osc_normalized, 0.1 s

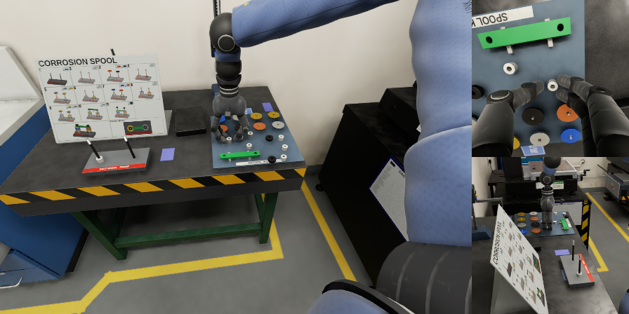R 727 -255 31, 0 0 -100, 47 88 0, 23, tips 0 -23 176, 15 22 178, -15 22 178. Base. Camera 133 -37 531, 67 -27 -69, -38 -93 0

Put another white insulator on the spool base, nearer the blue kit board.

[0.000, 0.000, 0.000, 0.000, 0.000, 0.000, 0.71, 0.000, 0.010, 0.000, 0.000, -0.013, 0.000, 0.000, -0.016, 0.000, 0.000, 0.000, 0.000]
